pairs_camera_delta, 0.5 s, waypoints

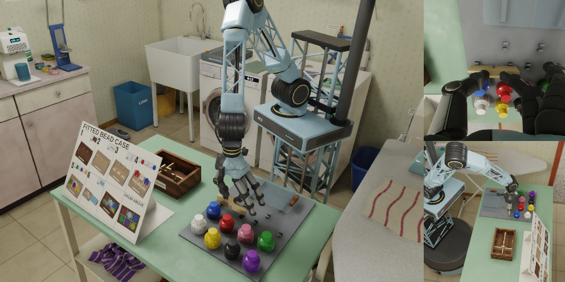R 69 195 1186, 2 88 48, 79 27 -54, 19, tips 0 -22 176, 30 105 170, 0 20 178, -30 106 171. Camera 1670, 1 -86 -51

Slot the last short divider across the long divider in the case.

position x=-48 y=-59 z=+10 rotation rx=-0.3 ry=+13.5 rz=+8.2 grip=-15 thumb thumb_x=+0 thumb_y=+6 thumb_z=-2 index index_x=+0 index_y=-8 index_z=+5 middle middle_x=+0 middle_y=-10 middle_z=-3 ring ring_x=+0 ring_y=-7 ring_z=+4
